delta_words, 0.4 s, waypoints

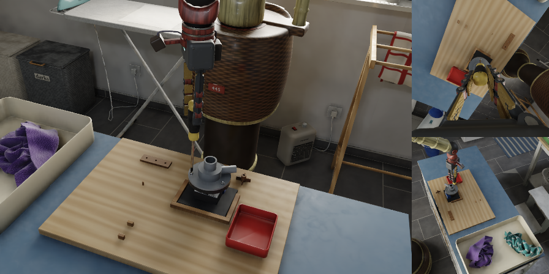R -4 471 744, 0 100 0, -21 0 98, 31. Camera 759, 2 59 81, 100 -4 0

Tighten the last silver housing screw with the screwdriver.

R right 1 down 9 near 3 cw 25 close 31
